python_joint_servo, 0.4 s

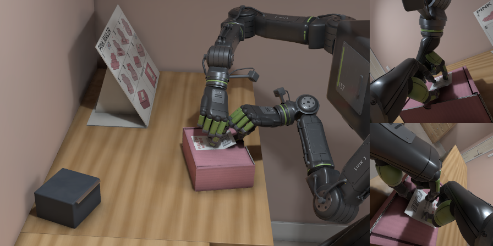R joints 84 44 -89 112 87 -50 -23, 447 -62 85, 21 -1 -98, 8 100 0, 16, tips 15 25 124, 15 69 125, 7 43 73, -10 40 65, -21 39 59. L joints 27 0 -78 117 122 102 -110, 398 -61 96, 72 0 -70, -68 -20 -70, 16, tips 15 -24 125, 16 -66 126, 7 -44 74, -10 -40 66, -21 -39 59. Torso joints 353. Base. Camera 762 1261 872, -16 -86 -48, -99 16 3
right.servo_j([1.475, 0.774, -1.558, 1.947, 1.519, -0.866, -0.399])
right.gripper.move(0.016)
right.move_thumb(0.015, 0.025, 0.124)
right.move_index(0.015, 0.069, 0.125)
right.move_middle(0.007, 0.043, 0.073)
right.move_ring(-0.010, 0.040, 0.065)
right.move_little(-0.021, 0.039, 0.059)
left.servo_j([0.463, -0.006, -1.360, 2.035, 2.132, 1.778, -1.917])
left.gripper.move(0.016)
left.move_thumb(0.015, -0.024, 0.125)
left.move_index(0.016, -0.066, 0.126)
left.move_middle(0.007, -0.044, 0.074)
left.move_ring(-0.010, -0.040, 0.066)
left.move_little(-0.021, -0.039, 0.059)
torso.move(0.353)
base.move(0.000, 0.000, 0.000)

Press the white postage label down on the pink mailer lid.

right.servo_j([1.466, 0.775, -1.562, 1.942, 1.518, -0.859, -0.408])
right.gripper.move(0.021)
right.move_thumb(0.015, 0.022, 0.125)
right.move_index(0.015, 0.071, 0.125)
right.move_middle(0.006, 0.043, 0.074)
right.move_ring(-0.010, 0.040, 0.066)
right.move_little(-0.021, 0.040, 0.059)
left.servo_j([0.465, -0.009, -1.359, 2.037, 2.134, 1.781, -1.922])
left.gripper.move(0.042)
left.move_thumb(0.012, 0.002, 0.124)
left.move_index(0.015, -0.066, 0.126)
left.move_middle(0.006, -0.043, 0.074)
left.move_ring(-0.010, -0.041, 0.066)
left.move_little(-0.021, -0.040, 0.059)
